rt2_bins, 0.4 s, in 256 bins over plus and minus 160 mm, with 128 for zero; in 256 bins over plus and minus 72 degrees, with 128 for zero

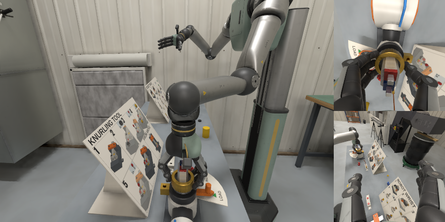R 506 -120 506, 42 83 -37, 91 -37 21, 126, tips 0 -75 145, 23 74 147, 0 74 147, -23 74 147. L 407 636 141, 0 0 -100, 100 3 0, 58, tips 0 39 144, 23 -31 147, 0 -37 146, -23 -27 146. Base. Camera 405 993 475, 11 -93 -35, -99 -11 -3

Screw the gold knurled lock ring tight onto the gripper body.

0 128 128 128 128 128 128 0 128 128 128 128 128 128 128 128 128 128 128 128 128 128 128 128 128 55 168 128 128 128 128 128 128 128 128 128 128 129 127 128 128 128
